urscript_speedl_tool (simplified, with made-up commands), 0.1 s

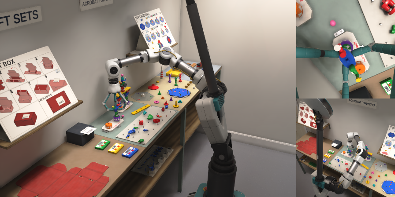R -201 942 1908, 4 100 -3, 8 -3 -100, 25, tips 0 -18 166, 18 10 166, -16 9 166. Camera 1002, 0 40 91, 100 0 0

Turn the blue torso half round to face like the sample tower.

speedl(in_tool([0.002, -0.004, 0.041, 0.00, 0.00, 0.00]), a=5)
rq_move(241)
set_thumb([0.000, 0.000, 0.000])
set_index([0.000, 0.000, 0.000])
set_middle([0.000, 0.000, 0.000])
